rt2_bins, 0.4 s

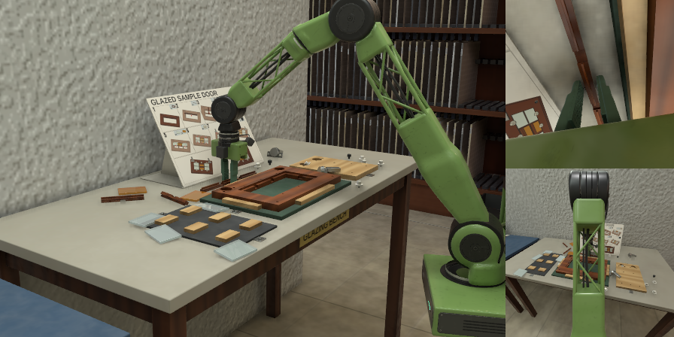R 789 -128 -14, 0 0 -100, -89 45 0, 24. Base. Camera 364 1616 497, 19 -95 -25, -98 -20 0

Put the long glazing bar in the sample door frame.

0 128 128 128 128 128 128 233 128 128 128
